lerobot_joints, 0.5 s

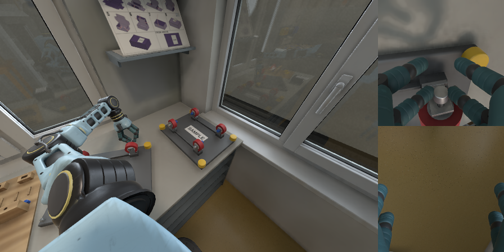R joints 53 92 -120 132 32 -45 56, 173 -337 573, 1 0 -100, 99 16 1, 112, tips 19 -66 131, 19 66 131, -19 66 131, -19 -66 131. L joints -49 63 56 73 90 -97 108, 242 631 742, 9 -33 -94, 82 -51 26, 27, tips 19 22 131, 19 -22 131, -19 -15 130, -19 15 130. Torso joints 557. Base. Head 44 41. Camera 111 60 1266, 54 53 -65, 70 -72 0
{"right_j1.pos": 52.9, "right_j2.pos": 92.1, "right_j3.pos": -120.5, "right_j4.pos": 131.7, "right_j5.pos": 32.1, "right_j6.pos": -45.0, "right_j7.pos": 55.8, "right_grip.pos": 100, "right_thumb_x.pos": 18.6, "right_thumb_y.pos": -65.9, "right_thumb_z.pos": 131.1, "right_index_x.pos": 18.6, "right_index_y.pos": 65.7, "right_index_z.pos": 131.2, "right_middle_x.pos": -18.6, "right_middle_y.pos": 65.7, "right_middle_z.pos": 131.2, "right_ring_x.pos": -18.6, "right_ring_y.pos": -65.8, "right_ring_z.pos": 131.2, "left_j1.pos": -48.8, "left_j2.pos": 62.9, "left_j3.pos": 56.5, "left_j4.pos": 72.6, "left_j5.pos": 90.3, "left_j6.pos": -96.8, "left_j7.pos": 108.3, "left_grip.pos": 24, "left_thumb_x.pos": 18.7, "left_thumb_y.pos": 21.8, "left_thumb_z.pos": 131.1, "left_index_x.pos": 18.6, "left_index_y.pos": -21.5, "left_index_z.pos": 130.7, "left_middle_x.pos": -18.6, "left_middle_y.pos": -14.9, "left_middle_z.pos": 130.1, "left_ring_x.pos": -18.6, "left_ring_y.pos": 15.0, "left_ring_z.pos": 129.9, "t1.pos": 556.8, "forward.pos": 0.0, "left.pos": 0.0, "turn_left.pos": 0.0, "pan.pos": 44.1, "tilt.pos": 40.8}

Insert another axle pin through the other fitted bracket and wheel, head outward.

{"right_j1.pos": 52.9, "right_j2.pos": 92.2, "right_j3.pos": -120.5, "right_j4.pos": 131.7, "right_j5.pos": 32.0, "right_j6.pos": -44.9, "right_j7.pos": 55.8, "right_grip.pos": 100, "right_thumb_x.pos": 18.6, "right_thumb_y.pos": -65.8, "right_thumb_z.pos": 131.2, "right_index_x.pos": 18.6, "right_index_y.pos": 65.7, "right_index_z.pos": 131.2, "right_middle_x.pos": -18.6, "right_middle_y.pos": 65.7, "right_middle_z.pos": 131.2, "right_ring_x.pos": -18.6, "right_ring_y.pos": -65.7, "right_ring_z.pos": 131.2, "left_j1.pos": -50.2, "left_j2.pos": 59.5, "left_j3.pos": 58.9, "left_j4.pos": 77.6, "left_j5.pos": 89.2, "left_j6.pos": -97.8, "left_j7.pos": 110.1, "left_grip.pos": 24, "left_thumb_x.pos": 18.0, "left_thumb_y.pos": 21.6, "left_thumb_z.pos": 130.9, "left_index_x.pos": 18.6, "left_index_y.pos": -21.8, "left_index_z.pos": 130.8, "left_middle_x.pos": -18.6, "left_middle_y.pos": -4.5, "left_middle_z.pos": 126.2, "left_ring_x.pos": -18.6, "left_ring_y.pos": 5.2, "left_ring_z.pos": 126.0, "t1.pos": 556.8, "forward.pos": -0.1, "left.pos": 0.0, "turn_left.pos": 0.0, "pan.pos": 43.9, "tilt.pos": 40.9}
